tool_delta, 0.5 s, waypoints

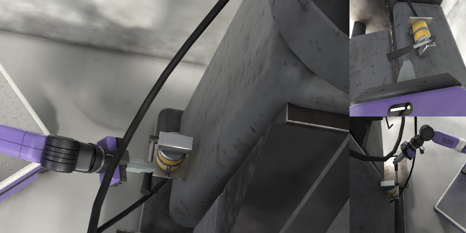R 74 1239 401, 79 61 10, -14 1 99, 0. Camera 1990, 10 91 40, 99 -11 0

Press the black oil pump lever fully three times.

R491475521505491505500
